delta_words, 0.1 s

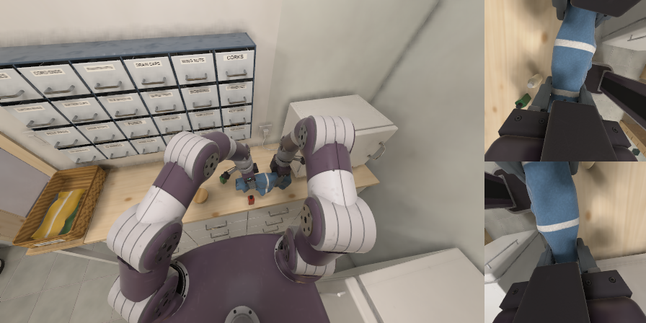R 164 659 425, -7 100 -2, -19 0 98, 44. L 44 658 402, 24 97 4, 20 -1 -98, 48. Base. Head -11 52. Camera 829, 0 78 62, 100 0 0

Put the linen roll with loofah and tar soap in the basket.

R right 0 close 3 L right 0 close 3 B498506500
